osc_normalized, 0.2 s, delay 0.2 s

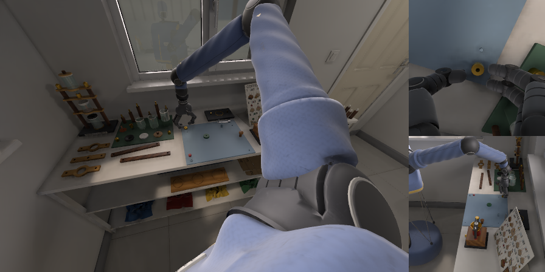R 805 -466 34, 0 1 -100, 20 98 1, 36, tips 0 -30 159, 15 28 161, -15 28 160. Base. Camera 120 -61 627, 57 -48 -66, -65 -76 0

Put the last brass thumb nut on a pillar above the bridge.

[-0.002, 0.002, -0.036, 0.000, 0.000, 0.000, 0.53, 0.000, 0.000, 0.000, 0.000, 0.000, 0.000, 0.000, 0.000, 0.000, 0.000, 0.000, 0.000]
